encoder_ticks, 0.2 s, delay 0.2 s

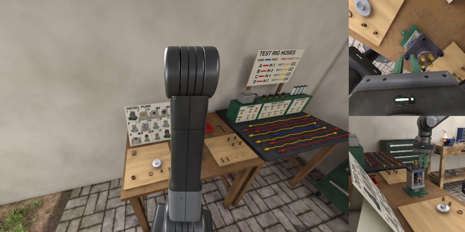R joints -7 22 103 0 55 -58, 448 -20 164, 0 0 -100, 90 -43 0, 20. Torso joints 458. Base. Camera -81 11 700, 83 11 -55, 13 -99 0
1972,2300,3220,2048,2669,1393,20,458,0,0,2048

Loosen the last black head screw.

1971,2301,3219,2045,2671,1975,20,458,0,0,2048
